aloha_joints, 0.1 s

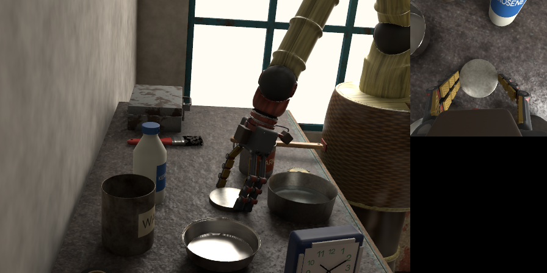R joints -45 32 33 78 -20 21 41, 557 478 20, 30 12 -95, 38 -92 0, 100. Torso joints 250. Camera 701 1503 561, -6 -93 -36, -100 4 7
[-0.785, 0.554, 0.575, 1.358, -0.355, 0.366, 0.709, 0.76, 0.250]

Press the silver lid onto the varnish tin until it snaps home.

[-0.785, 0.555, 0.576, 1.358, -0.357, 0.367, 0.711, 0.64, 0.250]
